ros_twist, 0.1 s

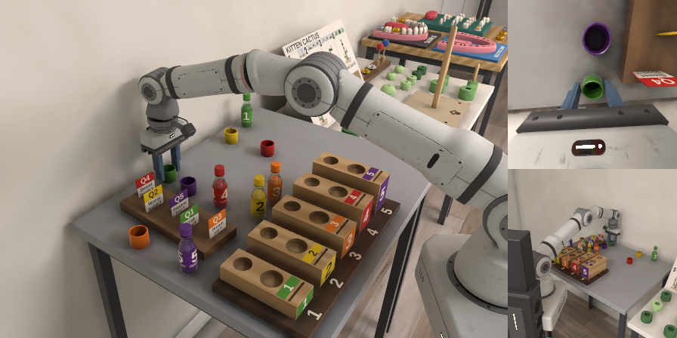R 733 -310 807, 0 -1 -100, 52 85 0, 45. Base. Camera 471 610 1417, 5 -84 -54, -100 -6 1

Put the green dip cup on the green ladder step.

twist: {linear: {x: 0.000, y: 0.000, z: 0.000}, angular: {x: 0.00, y: 0.00, z: 0.00}}
gripper: {position: 0.036}
cmd_vel: {linear: {x: 0.000, y: 0.000}, angular: {z: 0.00}}
